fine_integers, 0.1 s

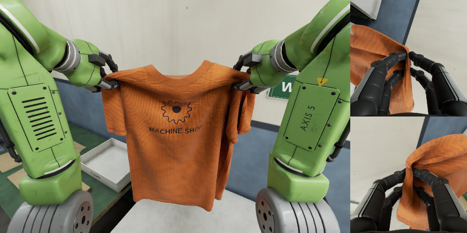R 573 -182 762, 89 12 -44, -45 8 -89, 0, tips 18 -4 147, 18 11 147, -18 5 146, -18 -5 147. L 575 180 764, 89 -13 -44, 45 8 89, 0, tips 18 5 148, 18 -10 148, -18 -6 148, -18 5 146. Base. Head 0 26. Camera 127 0 861, 90 0 -44, 0 -100 0
57338,-18187,76237,-14961,15080,-7998,0,1842,-363,14677,1842,1124,14713,-1842,498,14620,-1842,-520,14748,57450,18026,76353,14969,15006,7979,0,1845,542,14797,1843,-971,14827,-1842,-557,14781,-1842,535,14641,0,0,0,-6,4514

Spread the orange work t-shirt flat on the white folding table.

57291,-18187,76272,-14962,15063,-7999,0,1881,2895,12363,1842,-3531,11264,-1842,-3752,11160,-1842,3998,11035,57419,18043,76371,14960,15010,7986,0,1820,-3083,12232,1842,3927,10937,-1842,4081,10921,-1842,-3866,11141,-340,-252,1121,-6,4524
